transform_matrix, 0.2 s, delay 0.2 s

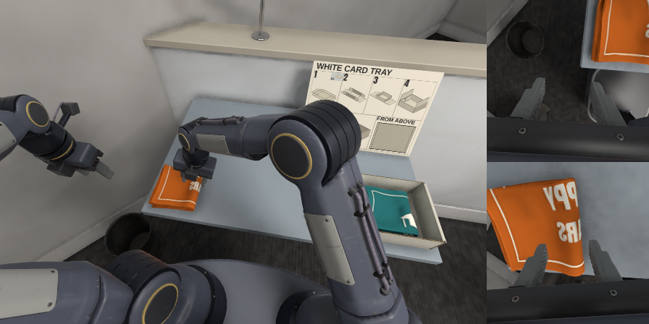R 381 234 82, 0 21 -98, 1 -98 -21, 50. L 288 438 212, 17 0 -99, 1 -100 0, 55. Base. Camera 44 16 694, 58 10 -81, 18 -98 0
right matrix: 1.000 0.008 -0.004 0.381 0.008 -0.977 0.211 0.234 -0.002 -0.211 -0.977 0.082; gripper: 0.050
left matrix: 0.985 0.009 0.170 0.288 0.009 -1.000 0.000 0.438 0.170 0.001 -0.985 0.212; gripper: 0.055
base: 0.000 0.000 0.000

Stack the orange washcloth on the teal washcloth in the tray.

right matrix: 1.000 0.017 0.000 0.380 0.017 -0.975 0.220 0.237 0.004 -0.220 -0.975 0.064
left matrix: 0.985 0.009 0.170 0.288 0.009 -1.000 0.001 0.438 0.170 0.001 -0.985 0.212
